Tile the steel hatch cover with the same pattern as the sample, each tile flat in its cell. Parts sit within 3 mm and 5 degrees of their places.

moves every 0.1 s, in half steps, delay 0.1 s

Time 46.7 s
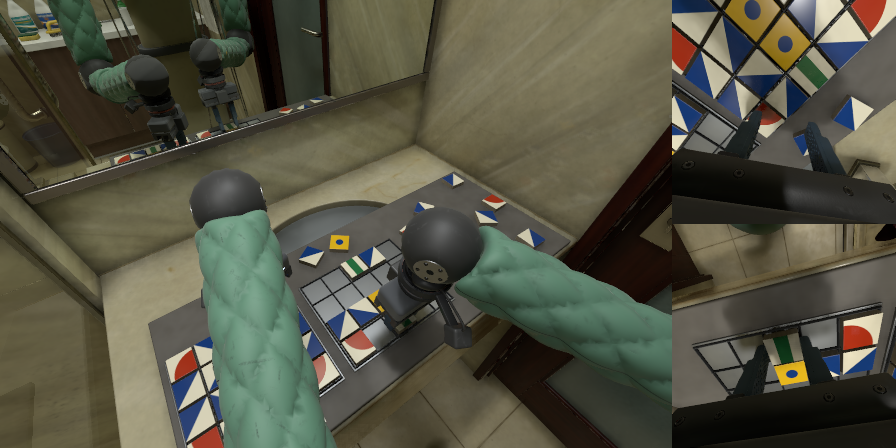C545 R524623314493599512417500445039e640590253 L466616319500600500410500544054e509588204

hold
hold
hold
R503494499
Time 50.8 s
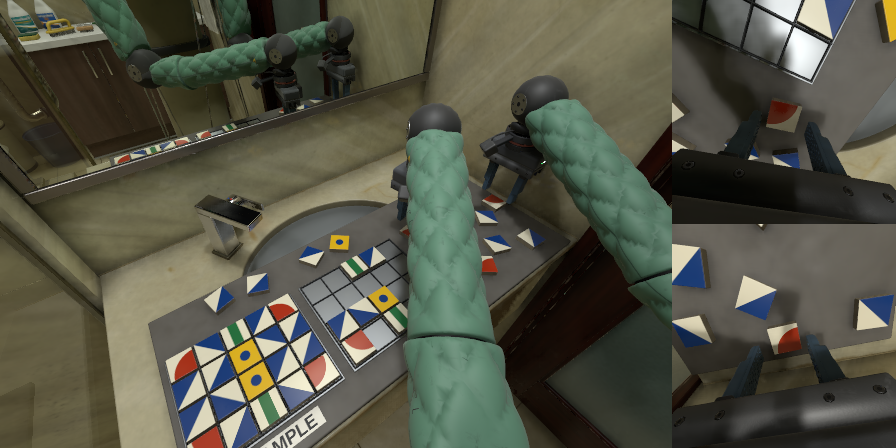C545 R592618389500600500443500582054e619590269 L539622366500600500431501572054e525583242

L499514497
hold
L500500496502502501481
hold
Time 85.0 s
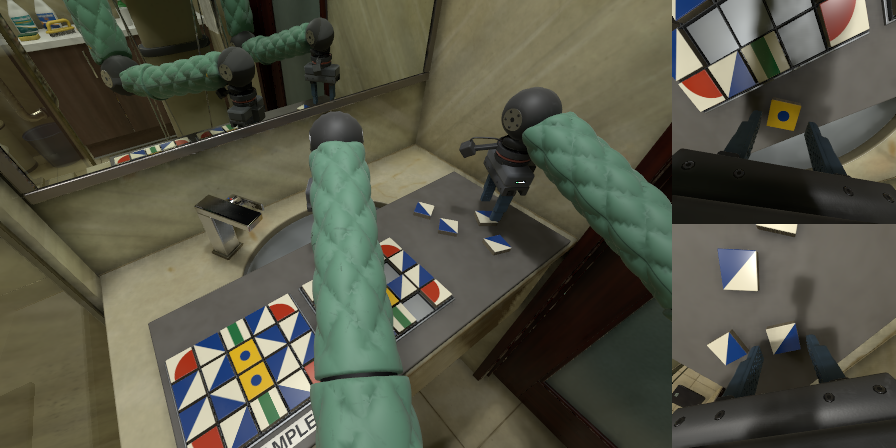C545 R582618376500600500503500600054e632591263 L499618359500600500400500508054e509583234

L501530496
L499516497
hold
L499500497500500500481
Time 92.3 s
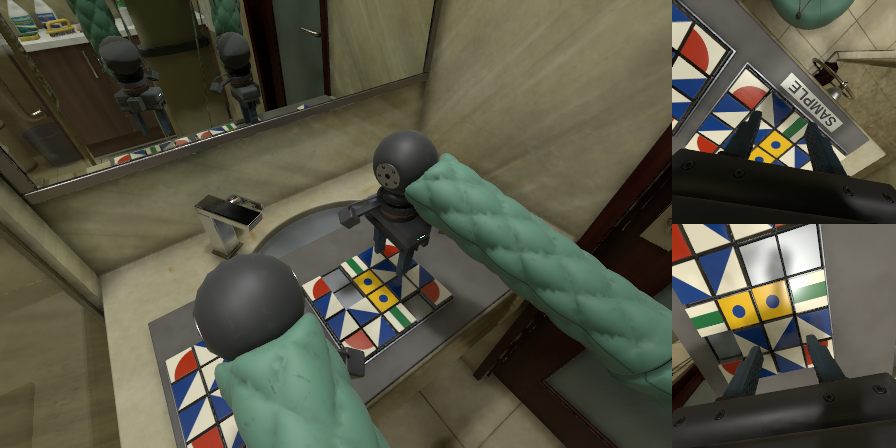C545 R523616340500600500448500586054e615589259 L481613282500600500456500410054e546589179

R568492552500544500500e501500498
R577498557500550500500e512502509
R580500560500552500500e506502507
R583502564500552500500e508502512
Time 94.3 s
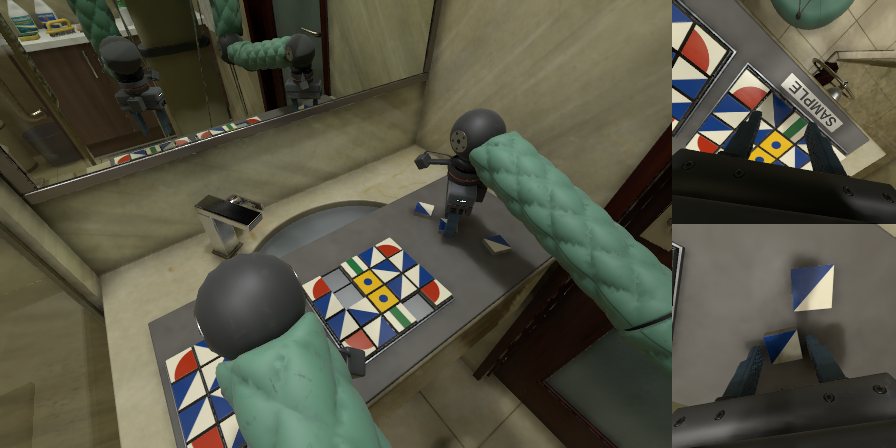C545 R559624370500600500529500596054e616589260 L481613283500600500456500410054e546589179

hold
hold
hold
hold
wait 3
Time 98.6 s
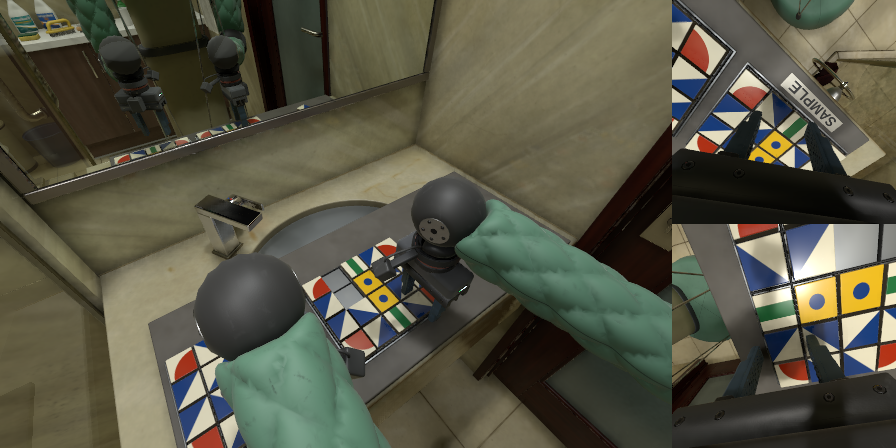C545 R534622320501600500444500583054e634590248 L481613282500600500456500410054e546589179

R502478501
R504464501e496502511
R519466512500504500500e504502512
R539474526500508500500e511500511
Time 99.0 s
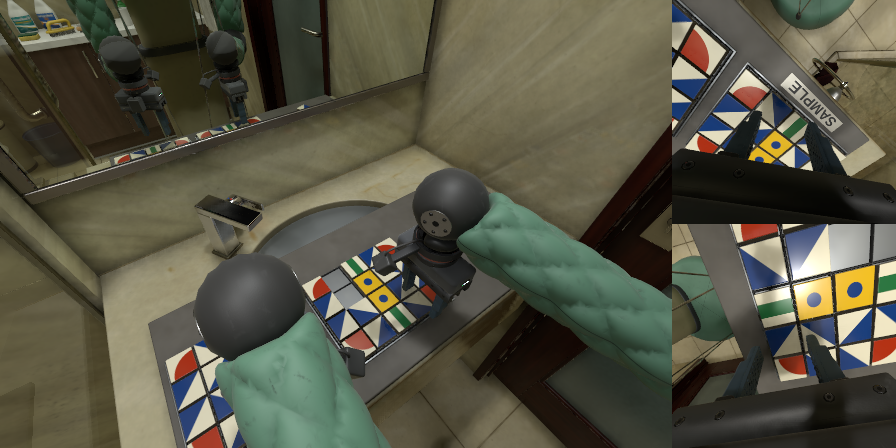C545 R534617321500600500444500583054e634590249 L481613282500600500456500410054e546589179

R565484544500512500500e524500509
R582492559499516502500e532500512
R598498570500518500500e537500514
R599500570500518500500e537500516
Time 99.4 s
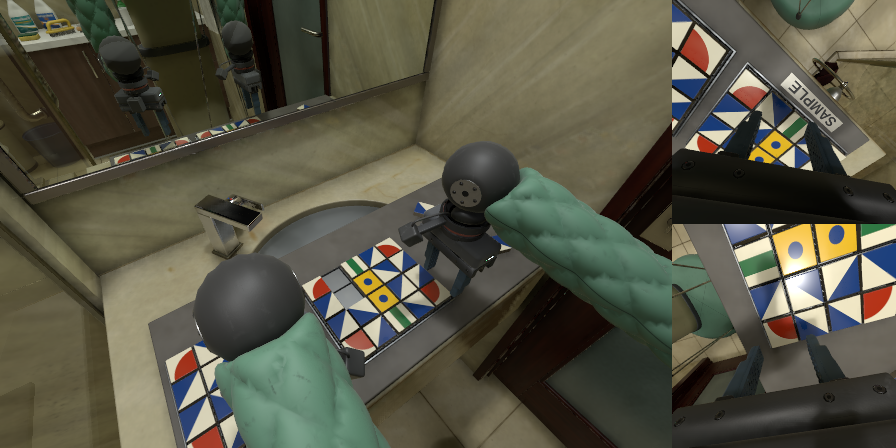C545 R546614330500600500451500587054e639590250 L481613282500600500456500410054e546589179

R602502574500520500500e538500519
R601504573500520500500e535498520
R591506565503518499500e530498518
R581508557503516499500e526498516
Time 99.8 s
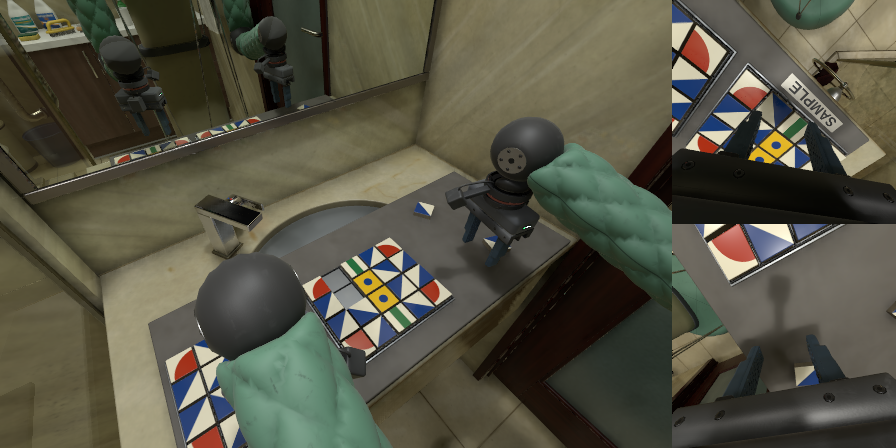C545 R568615346500600499464501593054e647590253 L482613283500600500456500410054e546589179

R559508542501512498500e518500515
R538506525500506500500
R517502511
hold
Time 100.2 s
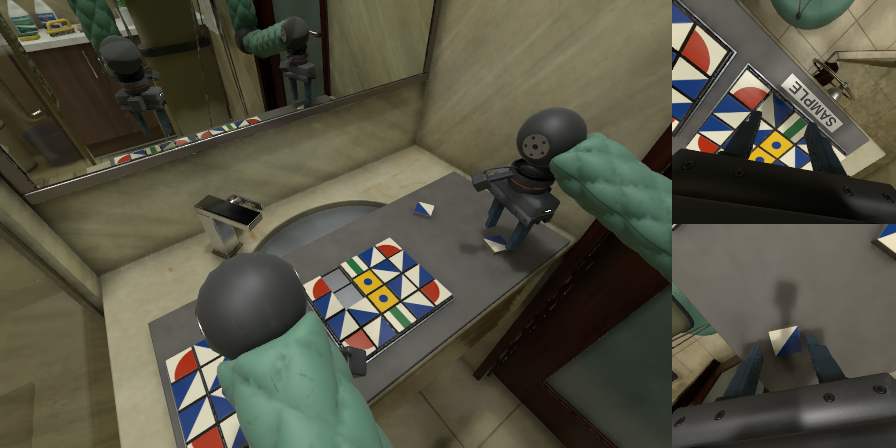C545 R582618356500600500473500596054e652589256 L482613283500600500456500410054e546589179

R499496497501502498500
hold
hold
R501498498
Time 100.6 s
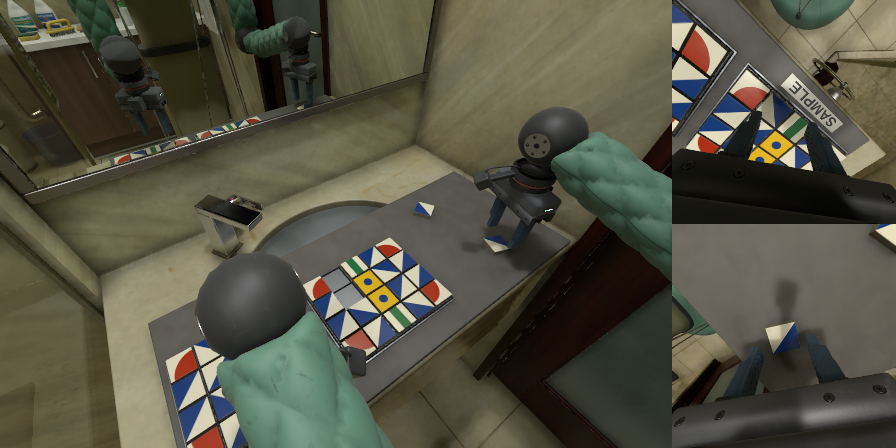C545 R581617356500600500474500597054e652589256 L482613283500600500456500410054e546589179

hold
hold
R499498497
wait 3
R499518497
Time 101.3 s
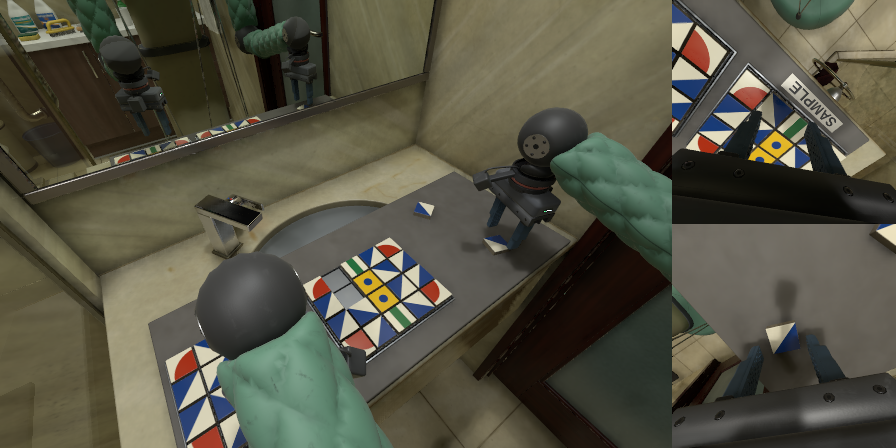C545 R581618356501600500474500597054e652589256 L482613283500600500456500410054e546589179

R499536497500498500500
R499532497
R501516498
hold
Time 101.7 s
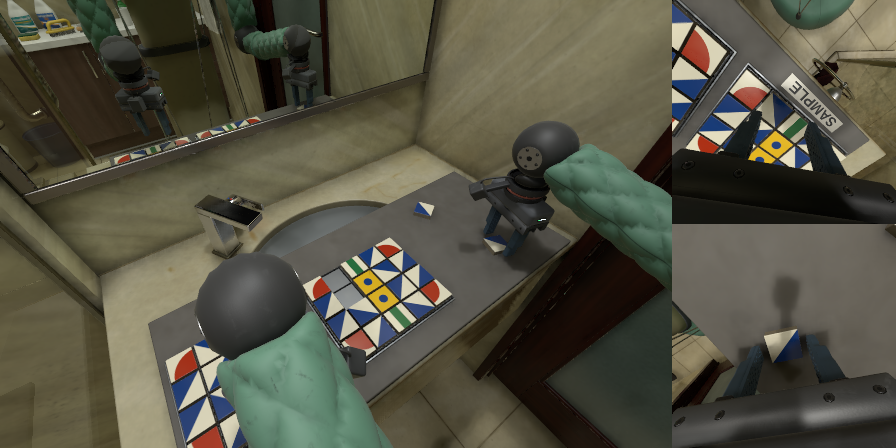C545 R581624356501600500473501596054e652589254 L482613283500600500456500410054e546589179

R501498498502500501481
hold
R499498497500500500500
hold
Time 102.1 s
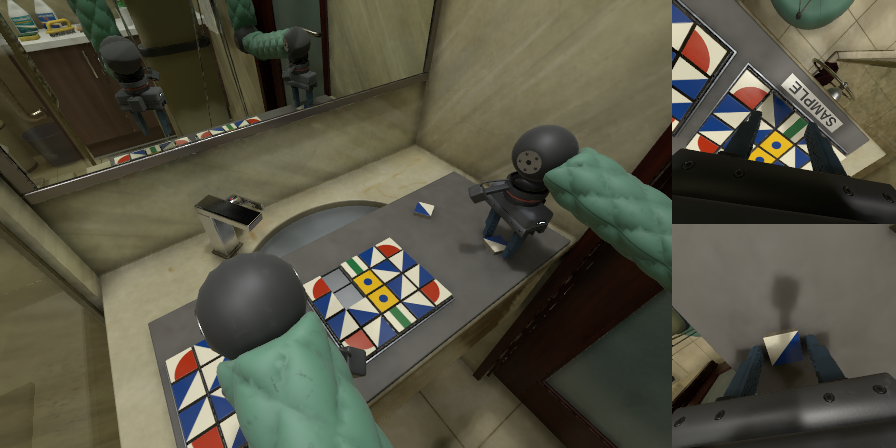C545 R581624356500600500473500596039e652589254 L482613283500600500456500410054e546589179

R501494498
R501480498
R496464499
R479462494500498500500e487502517
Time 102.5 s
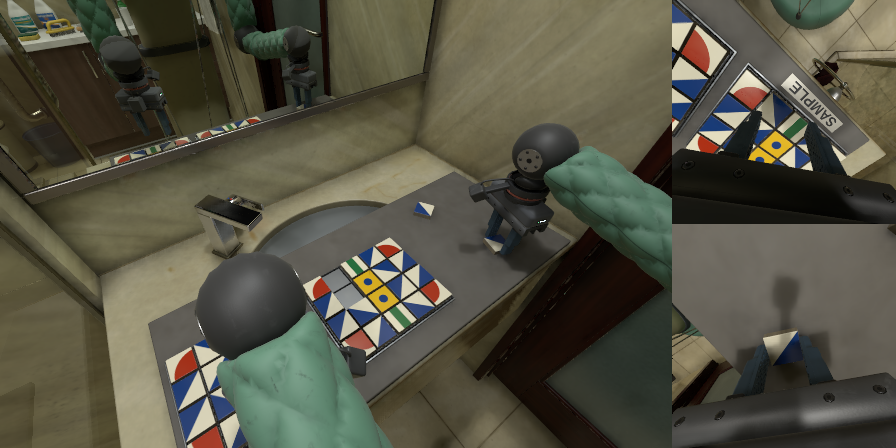C545 R581623356500600500473500596039e652589254 L482613283500600500456500410054e546589179

R456472487500496500500e478504517
R426480480500492500500e459506518
R402486475500488500500e443506519
R389490472500488500500e435504520
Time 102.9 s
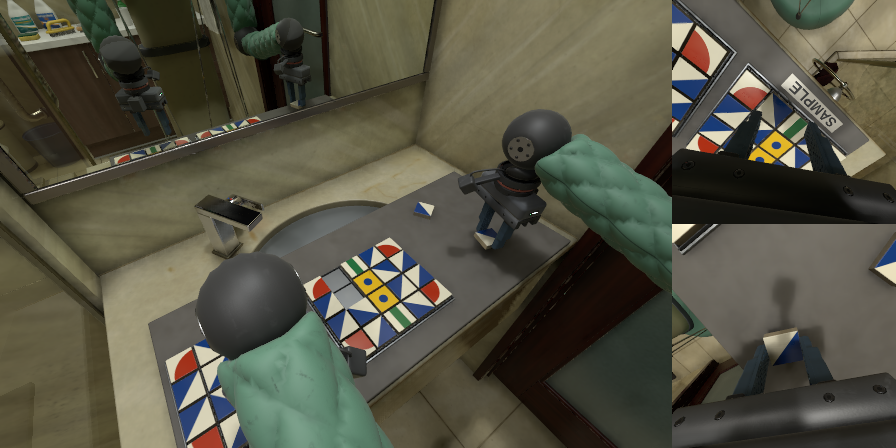C545 R571617354500600500470500595039e647590257 L482613283500600500456500410054e546589179

R383492470499488502500e430502520
R381494469499486502500e426502519
R379496469500486500500e424500520
R381496469500488500500e424496520
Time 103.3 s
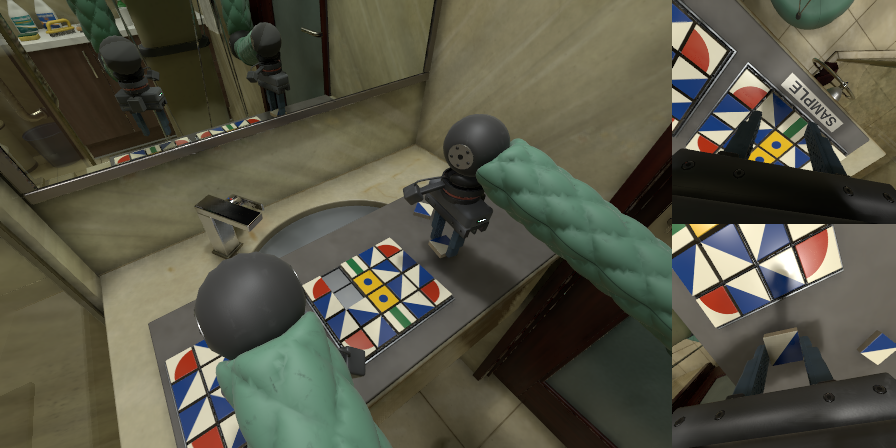C545 R546616348500600500460500592039e632591261 L481613283500600500456500410054e546589179

R385496471499488502500e424492520
R381498469499486502500e420490519
R383500470501486503500e426490525
R390502473501488503500e446490552
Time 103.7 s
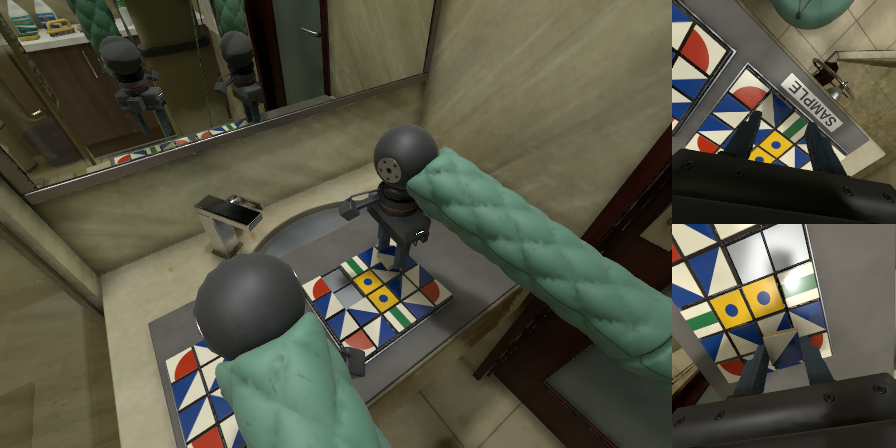C545 R516616340501600500450501587039e611589266 L481613282500600500456500410054e546589179

R408504478499490502500e457490552
R434502483499492502500e461490534
R459500489499494502500e477492527
R482498495e491496524
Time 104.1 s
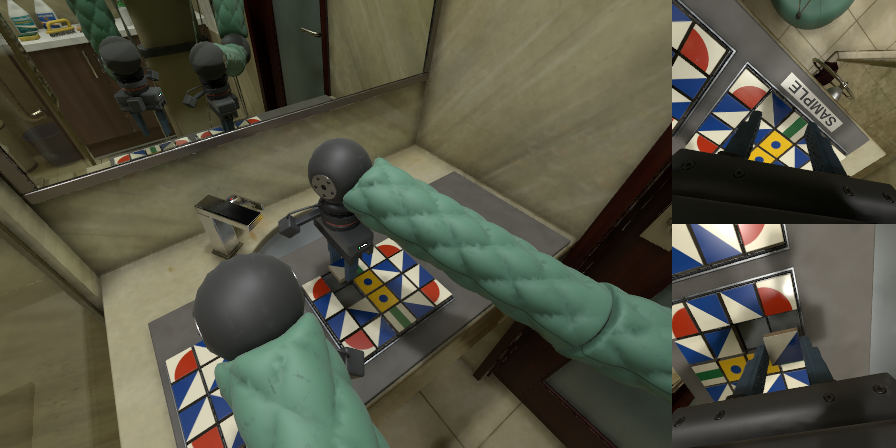C545 R499617336500600500445500583039e605587273 L481613283500600500456500410054e546589179

R501498498500500500500
hold
hold
hold
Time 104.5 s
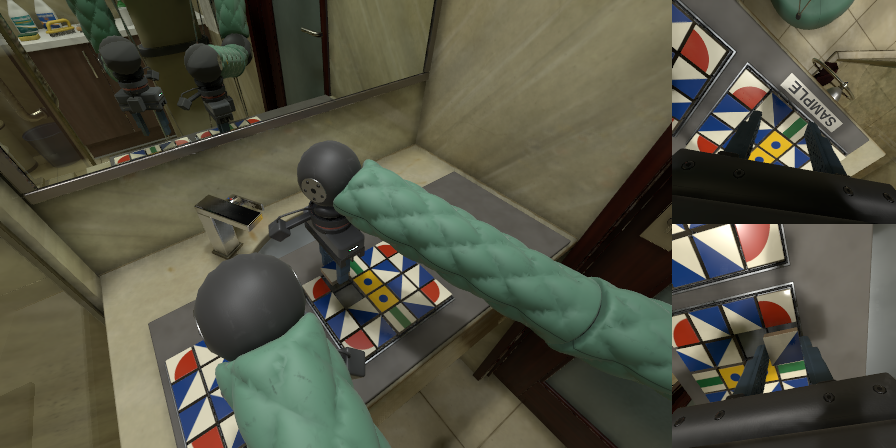C545 R496617335500600500444500583039e604587275 L481613282500600500456500410054e546589179

hold
hold
R504496501
hold
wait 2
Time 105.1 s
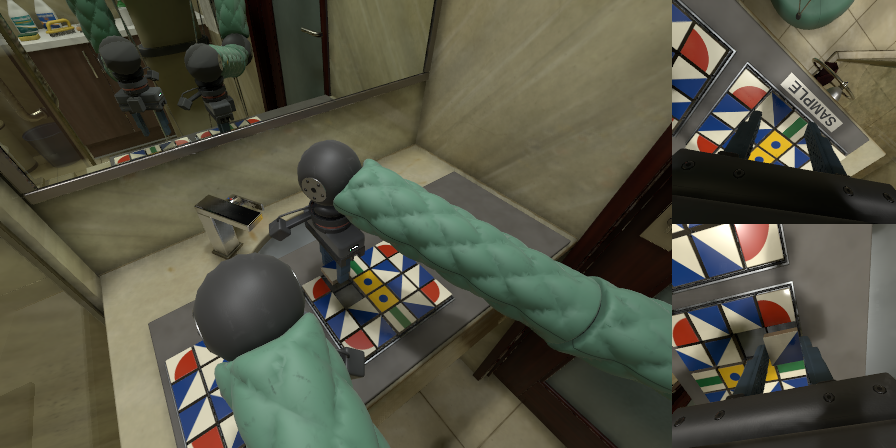C545 R497617335500600500444500583039e605587275 L481613282500600500456500410054e546589179

R502516501
R502532501
R503526499
R503514499
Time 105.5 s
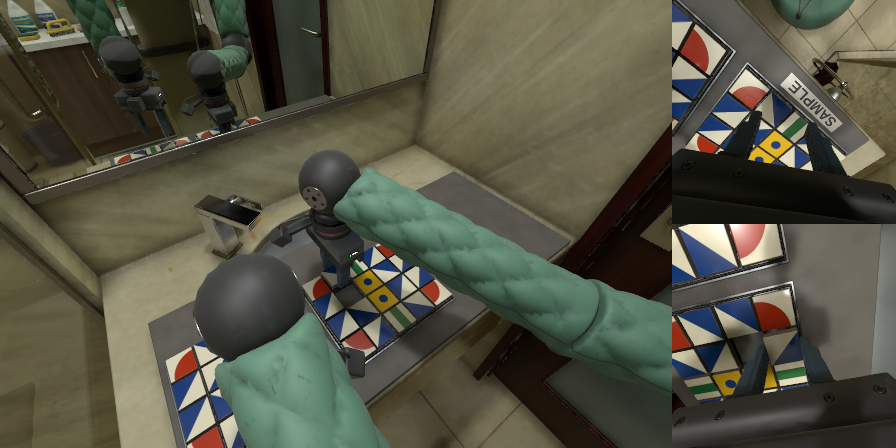C545 R496622335500600500444500583039e605587275 L481613282500600500456500410054e546589179

hold
R503500499500500500515
hold
hold
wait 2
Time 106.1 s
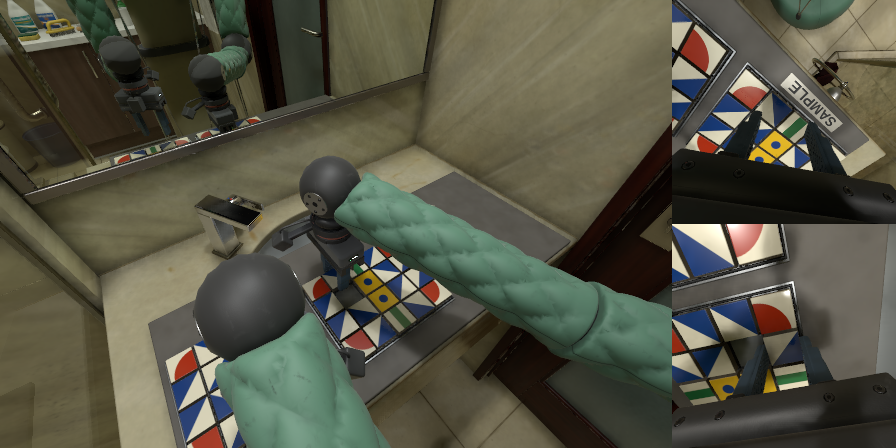C545 R497623335501600500444500583039e605587275 L481613282500600500456500410054e546589179

hold
hold
hold
R503494499
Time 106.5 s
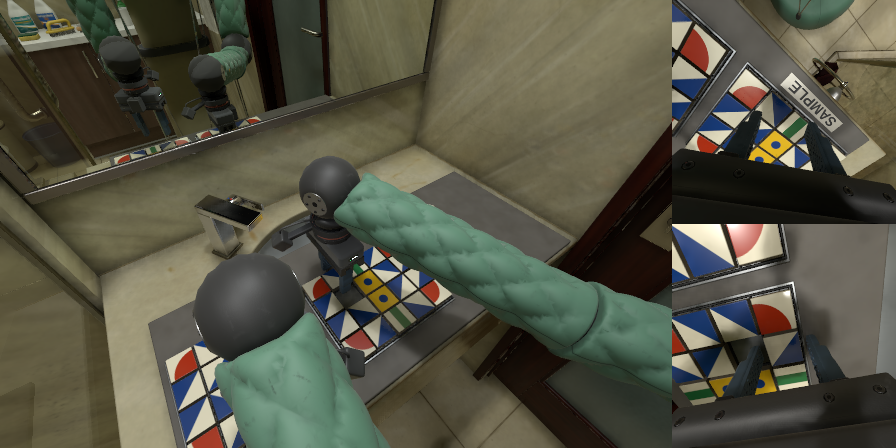C545 R496623335501600500444500583054e605587275 L481613282500600500456500410054e546589179

R503478499
R506464502500502500500
R518464515500510500500e501498509
R535472531500518500500
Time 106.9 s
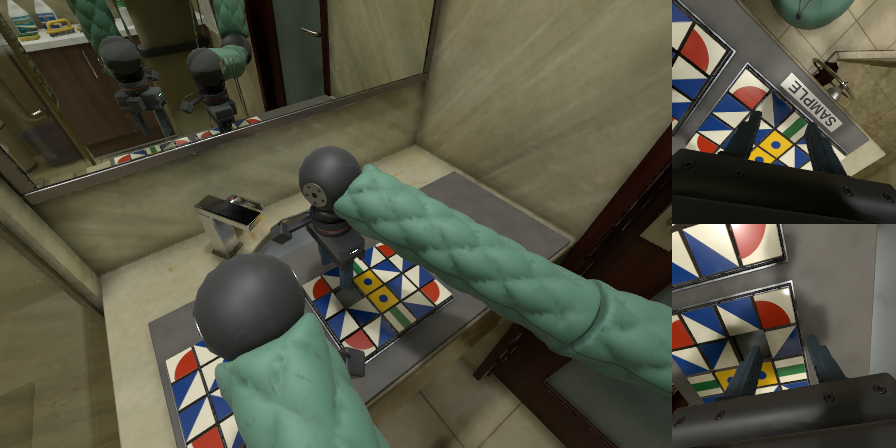C545 R498617337500600500447500585054e605587275 L481613282500600500456500410054e546589179

R558482550500530500500
R574490565500540500500
R587494576500546500500e519504501
R590496579502550501500e518504505
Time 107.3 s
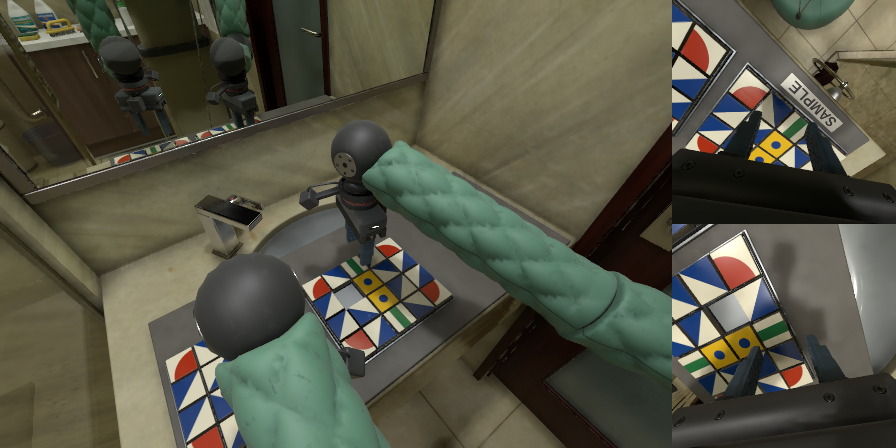C545 R512615350500600499472501596054e609588274 L481613282500600500456500410054e546589179

R591498582502550501500e513502505
R591500580500550500500e508500507
R593500581501550498500e504500512
R588502579501548498500e501498515
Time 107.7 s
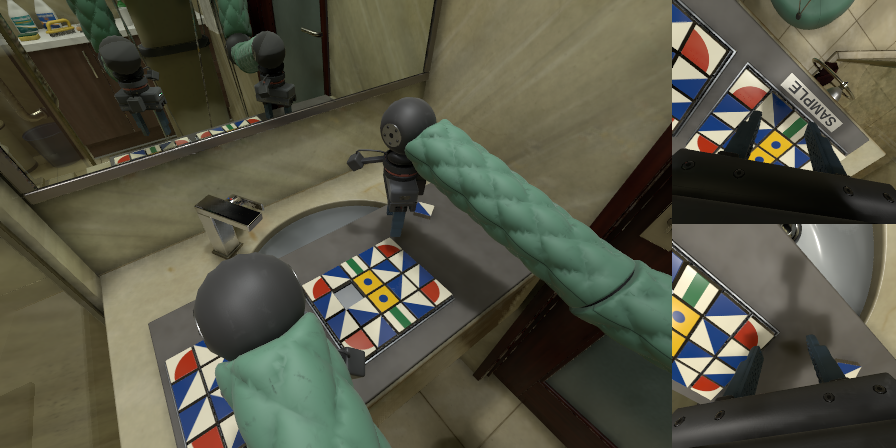C545 R529615366500600499505501600054e611588274 L481613282500600500456500410054e546589179

R583504575501546498500e497498518
R574506565501540498500e497498518
R552506543502528501500e496498516
R535502531502518501500e497498514
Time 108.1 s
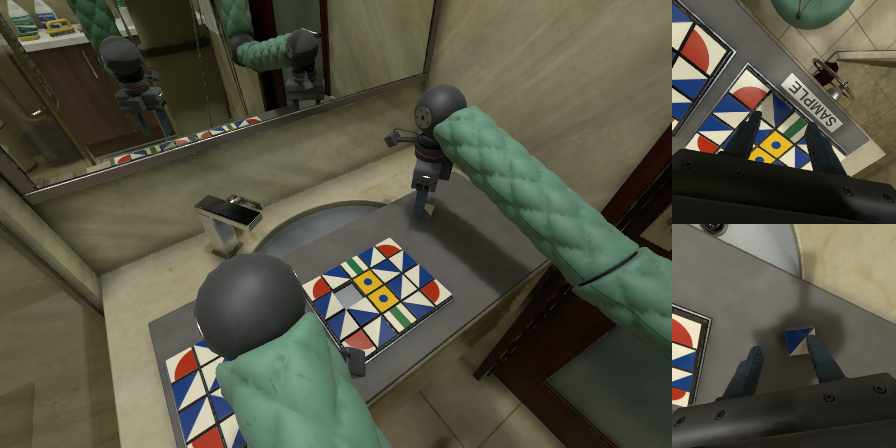C545 R547617382500600499538501592054e611588277 L481613283500600500456500410054e546589179

R517500513501508498500e496498511
Re497498507
hold
hold
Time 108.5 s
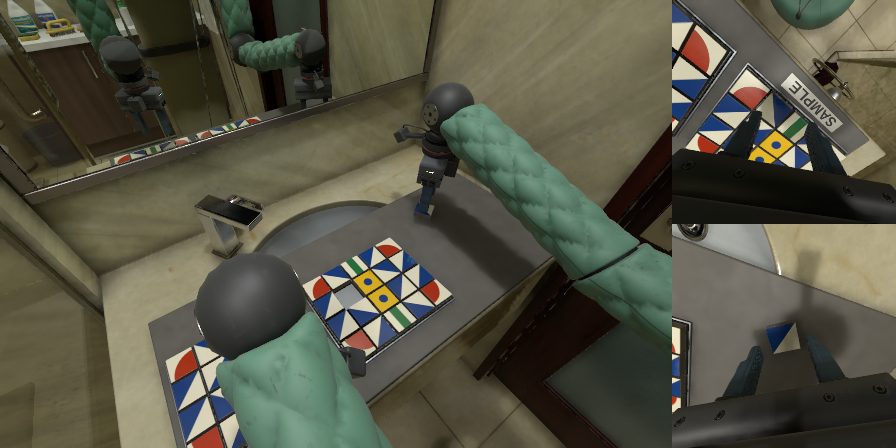C545 R549618384501600500542500591054e611588278 L482613283500600500456500410054e546589179

hold
hold
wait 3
R498516499
R498532499500502500500
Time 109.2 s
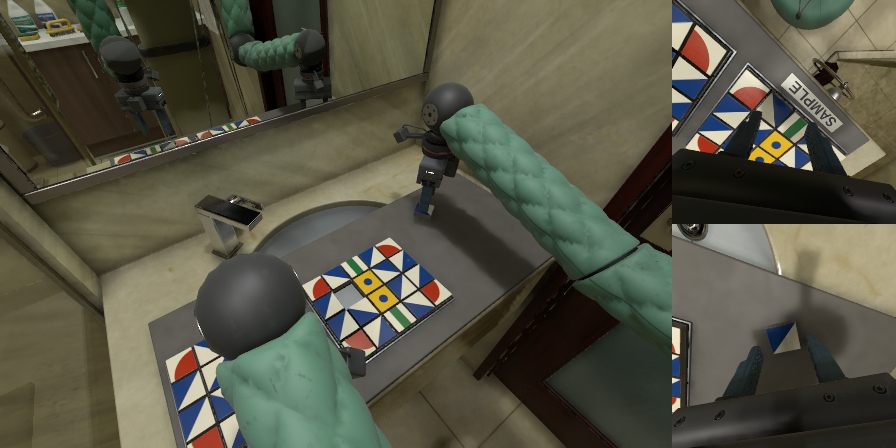C545 R549619384501600500542500591054e611588278 L482613282500600500456500410054e546589179

R501526498
R501514498
R501506498
R501500498501500503481
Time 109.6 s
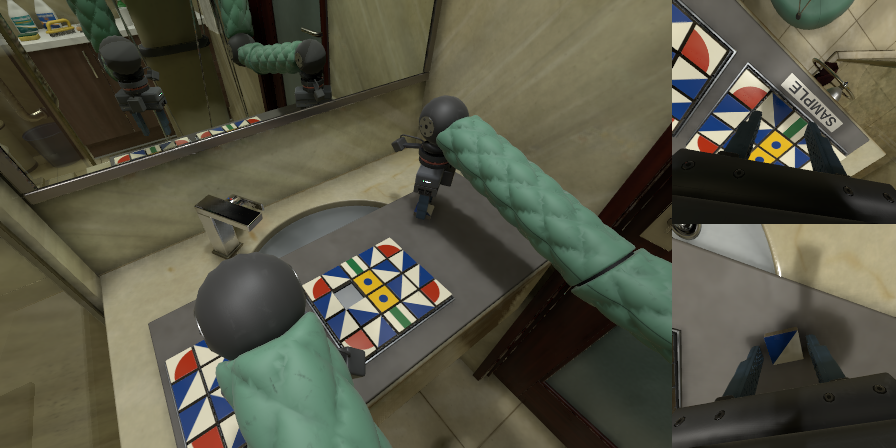C545 R548624384501600500542500591054e611588277 L481613283500600500456500410054e546589179

hold
R501496498500500500500
hold
hold
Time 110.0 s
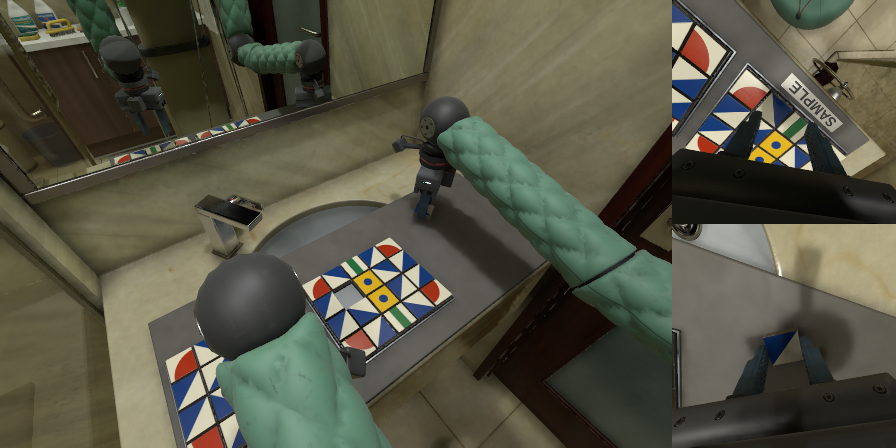C545 R548624384500600500542500591039e611588276 L482613282500600500456500410054e546589179

hold
R502494501
R503480499
R501464498500498500500e499500513
R494464489500488500500e507500515
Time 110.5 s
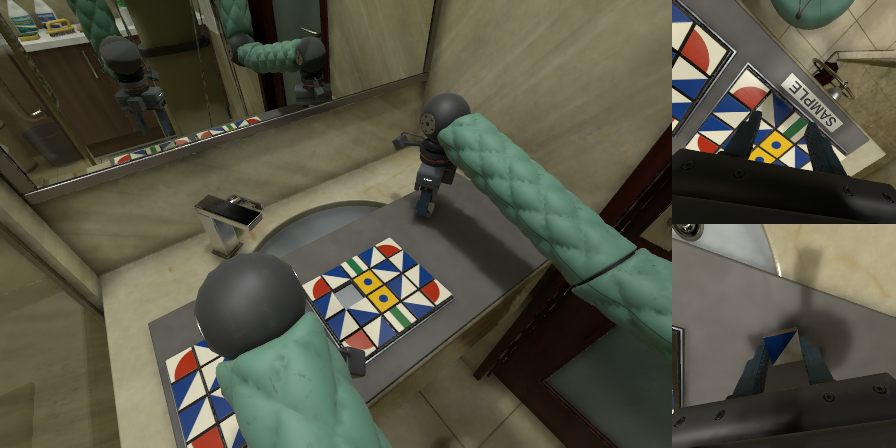C545 R548621384500600500542500591039e611588276 L481613283500600500456500410054e546589179

R486474480500476500500
R476484467500460500500
R469488458500446500500
R463492452500440500500e536502518
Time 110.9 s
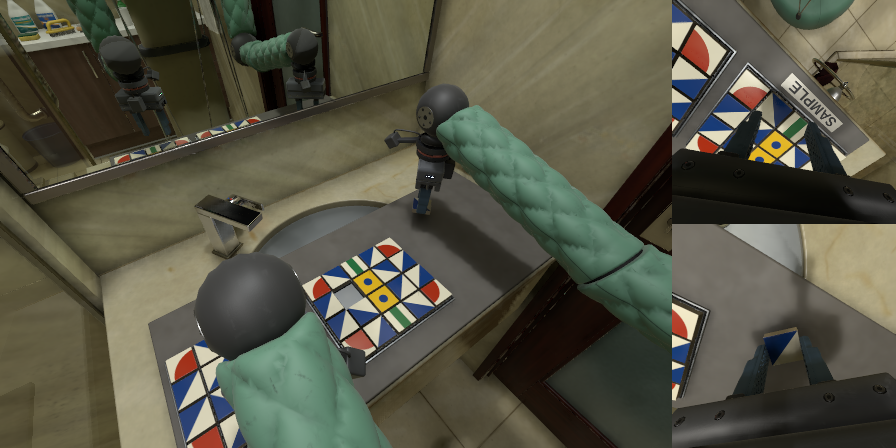C545 R543616378501600500514500599039e616589278 L481613282500600500456500410054e546589179

R462494449499436502500e538502523
R460496448497434501500e533500526
R460496448498434499500e530498529
R460494448500434500500e526496532
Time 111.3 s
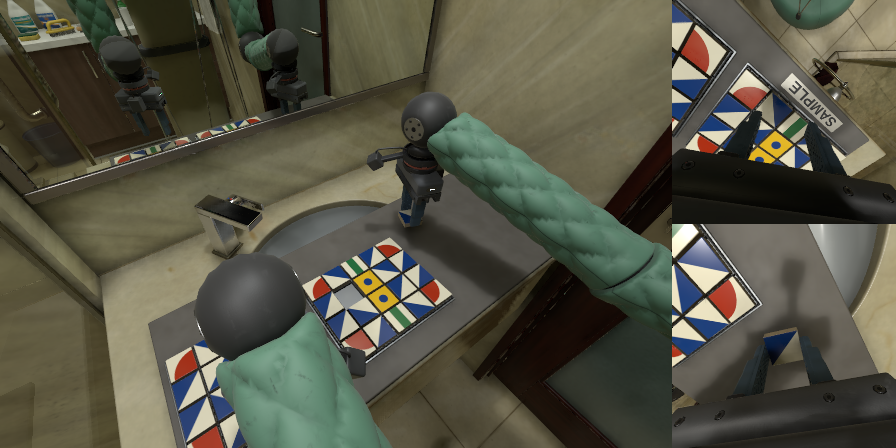C545 R534615367501600500466500594039e624589283 L482613282500600500456500410054e546589179

R462496449499436502500e524496533
R462496449497436501500
R460498448497434501500
R460498448499434502500
